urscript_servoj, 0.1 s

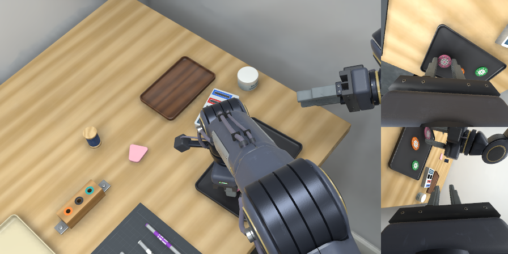R joints -33 50 -83 138 -63 -95 -78, 442 -229 161, 82 47 -32, 11 42 90, 24. L joints -34 61 -9 76 -10 55 58, 497 -56 31, -4 -2 -100, 38 -93 0, 35. Torso joints 536. Camera 240 301 922, 39 -39 -84, -80 -59 -9
servoj([-0.5743, 0.8707, -1.4550, 2.4018, -1.0996, -1.6640, -1.3654]) # right
rq_move(200) # right
servoj([-0.5980, 1.0597, -0.1506, 1.3320, -0.1691, 0.9629, 1.0152]) # left
rq_move(175) # left
set_torso([0.536])

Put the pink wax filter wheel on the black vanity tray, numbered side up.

servoj([-0.5963, 1.0657, -0.1505, 1.3341, -0.1686, 0.9538, 1.0163]) # left
rq_move(255) # left
